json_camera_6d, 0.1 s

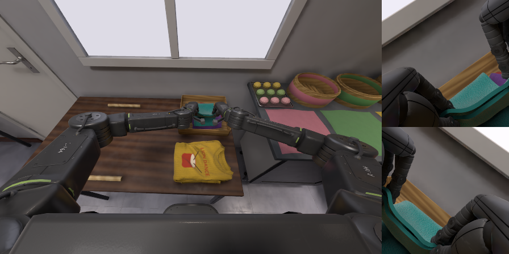R 126 -76 687, -19 26 95, -13 -96 24, 0, tips 13 28 106, 20 39 104, 4 39 106, -11 38 102, -23 40 92. L 32 -79 695, 25 26 93, -13 96 -24, 1, tips 12 -29 106, 18 -42 106, 5 -43 106, -11 -38 102, -23 -40 91. Base. Head 0 54. Camera 1383, 0 -59 -81
{"right": {"position": [0.126, -0.076, 0.687], "rotation": [-0.973, 0.079, -0.215, -0.131, -0.962, 0.239], "gripper": 0.000, "thumb": [0.013, 0.028, 0.106], "index": [0.020, 0.039, 0.104], "middle": [0.004, 0.039, 0.106], "ring": [-0.011, 0.038, 0.102], "little": [-0.023, 0.040, 0.092]}, "left": {"position": [0.032, -0.079, 0.695], "rotation": [0.960, 0.062, -0.271, -0.129, 0.963, -0.237], "gripper": 0.001, "thumb": [0.012, -0.029, 0.106], "index": [0.018, -0.042, 0.106], "middle": [0.005, -0.043, 0.106], "ring": [-0.011, -0.038, 0.102], "little": [-0.023, -0.040, 0.091]}, "base": [0.000, 0.000, 0.000], "head": [0.002, 0.941]}

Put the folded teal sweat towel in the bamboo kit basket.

{"right": {"position": [0.127, -0.073, 0.688], "rotation": [-0.973, 0.079, -0.215, -0.132, -0.961, 0.241], "gripper": 0.000, "thumb": [0.014, 0.047, 0.099], "index": [0.017, 0.031, 0.101], "middle": [0.004, 0.034, 0.103], "ring": [-0.011, 0.038, 0.102], "little": [-0.023, 0.040, 0.092]}, "left": {"position": [0.032, -0.075, 0.696], "rotation": [0.961, 0.061, -0.270, -0.129, 0.962, -0.240], "gripper": 0.000, "thumb": [0.017, -0.063, 0.089], "index": [0.015, -0.024, 0.097], "middle": [0.004, -0.032, 0.101], "ring": [-0.011, -0.039, 0.102], "little": [-0.023, -0.040, 0.091]}, "base": [0.000, 0.000, 0.000], "head": [0.004, 0.940]}
